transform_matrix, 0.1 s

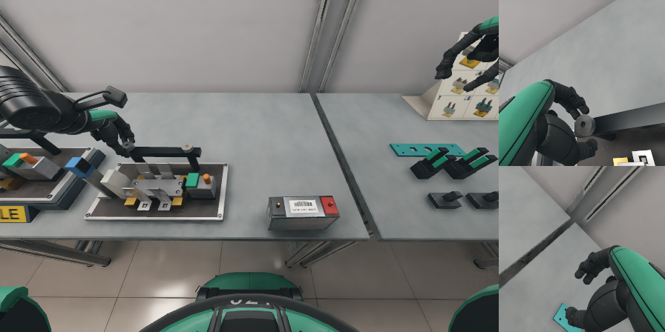R 496 -439 274, -1 -1 -100, 98 18 -1, 42, tips 15 18 124, 24 76 126, 6 75 125, -10 40 66, -22 39 59. L 448 328 118, 0 -1 -100, -95 -32 0, 36, tips 15 -21 124, 24 -72 125, 6 -72 125, -10 -40 66, -21 -39 60. Base. Head 0 45. Camera 135 0 436, 61 0 -79, 0 -100 0
right matrix: -0.177 0.984 -0.006 0.496 0.984 0.177 -0.010 -0.439 -0.008 -0.008 -1.000 0.274; gripper: 0.042; thumb: 0.015 0.018 0.124; index: 0.024 0.076 0.126; middle: 0.006 0.075 0.125; ring: -0.010 0.040 0.066; little: -0.022 0.039 0.059
left matrix: 0.318 -0.948 -0.001 0.448 -0.948 -0.318 -0.011 0.328 0.011 0.004 -1.000 0.118; gripper: 0.036; thumb: 0.015 -0.021 0.124; index: 0.024 -0.072 0.125; middle: 0.006 -0.072 0.125; ring: -0.010 -0.040 0.066; little: -0.021 -0.039 0.060
base: 0.000 0.000 0.000
head: 0.001 0.780

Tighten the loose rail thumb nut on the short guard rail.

right matrix: -0.177 0.984 -0.007 0.496 0.984 0.177 -0.009 -0.439 -0.007 -0.008 -1.000 0.274; middle: 0.006 0.076 0.125; little: -0.021 0.039 0.059
left matrix: 0.701 -0.713 0.002 0.449 -0.713 -0.701 -0.002 0.327 0.003 0.000 -1.000 0.119; gripper: 0.035; middle: 0.006 -0.071 0.125; ring: -0.010 -0.040 0.065
